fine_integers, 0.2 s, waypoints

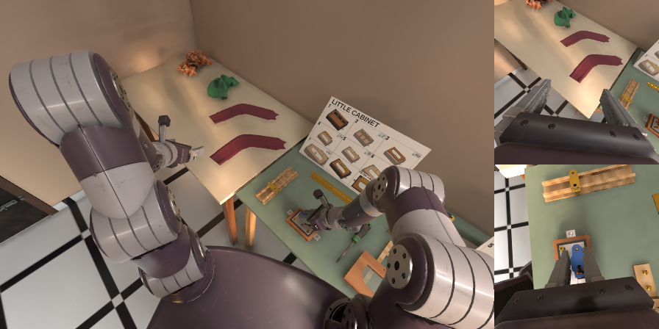R 405 -86 55, 25 46 -85, 87 -49 0, 26. L 397 366 311, 75 7 -66, 5 -100 -5, 94. Base. Camera 11 24 860, 56 19 -81, 32 -95 0
40529,-8607,5525,-23975,-14105,-6799,2579,39651,36575,31094,-27997,-330,-12678,9400,0,0,0

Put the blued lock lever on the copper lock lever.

40533,-8597,5141,-23981,-14106,-6806,1676,39655,36569,31095,-27985,-327,-12692,9400,1,-1,3
